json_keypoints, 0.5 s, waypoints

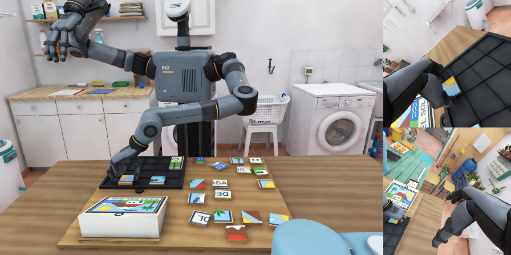R 562 -201 453, 0 0 -100, 100 0 0, 96, tips 17 -13 122, 29 106 123, 6 107 125, -18 107 121. L 579 -51 39, 2 0 -100, -25 97 0, 46, tips 16 -14 124, 26 -77 124, 6 -77 125, -14 -42 56. Base. Camera 1251 410 497, -90 -29 -34, -29 96 -3
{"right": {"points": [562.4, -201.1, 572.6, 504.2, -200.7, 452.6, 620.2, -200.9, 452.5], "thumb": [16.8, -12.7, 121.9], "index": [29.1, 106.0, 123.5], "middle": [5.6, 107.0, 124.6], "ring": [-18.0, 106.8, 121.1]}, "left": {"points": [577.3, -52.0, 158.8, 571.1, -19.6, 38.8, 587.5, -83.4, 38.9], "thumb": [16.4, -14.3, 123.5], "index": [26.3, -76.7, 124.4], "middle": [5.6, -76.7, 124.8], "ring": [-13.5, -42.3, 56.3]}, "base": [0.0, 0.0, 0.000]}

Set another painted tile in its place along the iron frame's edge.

{"right": {"points": [562.4, -201.0, 572.6, 504.2, -200.7, 452.6, 620.2, -200.8, 452.5], "index": [29.1, 105.9, 123.5]}, "left": {"points": [577.1, -51.9, 160.4, 570.1, -16.1, 40.4, 588.2, -86.7, 40.4], "thumb": [16.3, -10.4, 123.6], "index": [26.4, -80.9, 124.6], "middle": [5.6, -81.0, 124.9], "ring": [-13.4, -42.3, 56.2]}}
